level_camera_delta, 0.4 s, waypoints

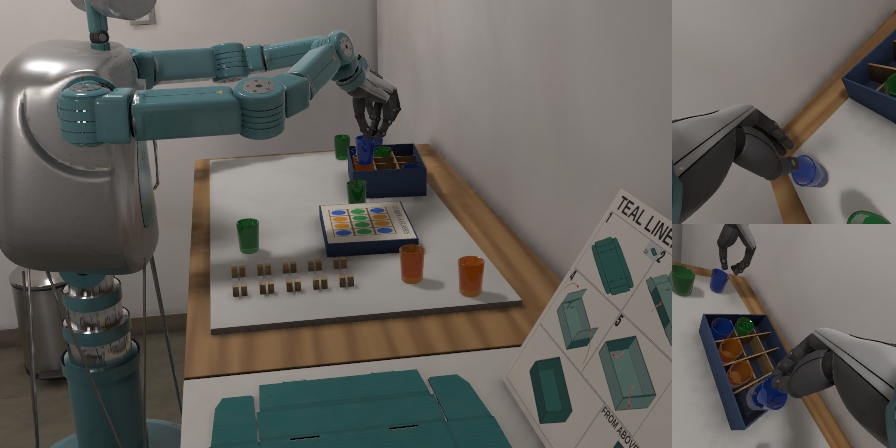R 62 467 1843, -1 100 1, 84 0 54, 0, tips 15 40 124, 21 52 126, 5 53 125. L 100 514 2166, 0 100 0, -100 0 -4, 14, tips 15 -33 124, 21 -62 126, 5 -61 125. Base. Camera 613, -1 34 94, 100 3 0

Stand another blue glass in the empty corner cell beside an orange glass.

R499552501498500501500t502513496i499491496m500496498 L500516500500500500501t500500500i500500500m500500500 B500500500
